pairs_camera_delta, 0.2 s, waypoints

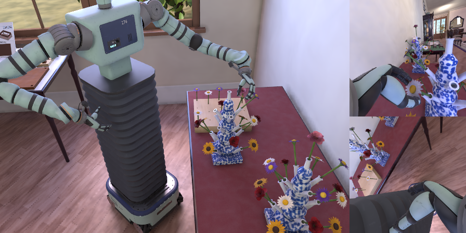R -333 3 1325, 43 -37 82, 43 89 18, 81, tips 13 -10 103, 18 89 104, 3 90 105. L 342 -103 1391, -36 93 11, -64 -33 69, 39, tips 13 -12 105, 20 -64 106, 6 -64 106. Base. Camera 1781, -6 -80 -60

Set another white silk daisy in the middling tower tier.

R: position x=+0 y=+0 z=+0 rotation rx=-0.1 ry=+0.0 rz=+0.0 thumb thumb_x=+0 thumb_y=+0 thumb_z=+0 | L: position x=+0 y=+0 z=+0 rotation rx=+0.4 ry=-0.4 rz=-0.2 grip=+2 thumb thumb_x=+0 thumb_y=+1 thumb_z=+0 index index_x=+0 index_y=-2 index_z=+0 middle middle_x=+0 middle_y=-2 middle_z=+0 | base forward=+0 left=+0 turn_left=+0.0
